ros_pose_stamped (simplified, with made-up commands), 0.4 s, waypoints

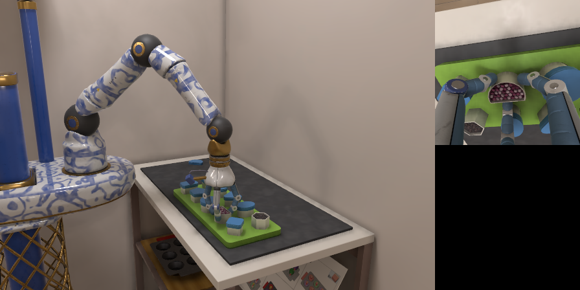R 382 -384 52, -1 -3 -100, 61 79 -3, 38, tips 0 -27 146, 22 13 146, -24 14 146. Base. Camera -75 -1296 542, 43 86 -27, 90 -44 0
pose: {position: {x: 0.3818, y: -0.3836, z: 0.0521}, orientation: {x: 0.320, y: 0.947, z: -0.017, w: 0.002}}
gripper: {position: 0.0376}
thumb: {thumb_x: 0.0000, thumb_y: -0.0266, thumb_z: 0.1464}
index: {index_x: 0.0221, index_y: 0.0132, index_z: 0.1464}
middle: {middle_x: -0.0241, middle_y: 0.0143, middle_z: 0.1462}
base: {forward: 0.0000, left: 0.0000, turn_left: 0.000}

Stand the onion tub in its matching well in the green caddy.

pose: {position: {x: 0.3822, y: -0.3832, z: 0.0637}, orientation: {x: 0.320, y: 0.947, z: -0.017, w: 0.001}}
gripper: {position: 0.0435}
thumb: {thumb_x: 0.0000, thumb_y: -0.0304, thumb_z: 0.1464}
index: {index_x: 0.0247, index_y: 0.0148, index_z: 0.1463}
middle: {middle_x: -0.0270, middle_y: 0.0160, middle_z: 0.1460}
base: {forward: 0.0000, left: 0.0001, turn_left: 0.000}
